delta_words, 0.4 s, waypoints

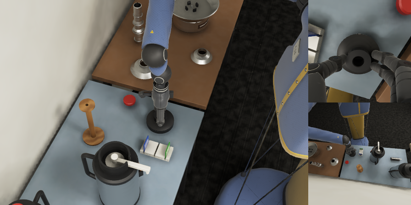R 24 1446 1020, 0 100 0, 0 0 100, 54, tips 0 -39 177, 15 37 178, -15 37 178. Base. Camera 1500, 0 80 60, 100 0 0

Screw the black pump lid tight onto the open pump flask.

R up 13 tipaway 0 close 24t500542484i500469491m500466490 B500500500
